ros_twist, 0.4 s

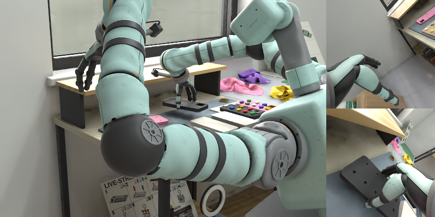R 696 -281 56, -1 0 -100, 7 -100 0, 73, tips 13 -3 105, 18 83 106, 3 84 105. L 442 354 268, 0 0 -100, -100 0 0, 81, tips 13 10 103, 18 -89 104, 3 -90 105. Base. Camera -206 936 479, 61 -74 -28, -77 -64 0

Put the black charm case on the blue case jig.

right_twist: {linear: {x: -0.047, y: -0.003, z: 0.017}, angular: {x: 0.00, y: 0.00, z: 0.73}}
right_gripper: {position: 0.059}
right_thumb: {thumb_x: 0.000, thumb_y: 0.000, thumb_z: 0.000}
right_index: {index_x: 0.000, index_y: 0.000, index_z: 0.000}
right_middle: {middle_x: 0.000, middle_y: 0.000, middle_z: 0.000}
left_twist: {linear: {x: 0.000, y: 0.000, z: 0.000}, angular: {x: 0.00, y: 0.00, z: 0.00}}
left_gripper: {position: 0.081}
left_thumb: {thumb_x: 0.000, thumb_y: 0.000, thumb_z: 0.000}
left_index: {index_x: 0.000, index_y: 0.000, index_z: 0.000}
left_middle: {middle_x: 0.000, middle_y: 0.000, middle_z: 0.000}
cmd_vel: {linear: {x: 0.000, y: 0.000}, angular: {z: 0.000}}
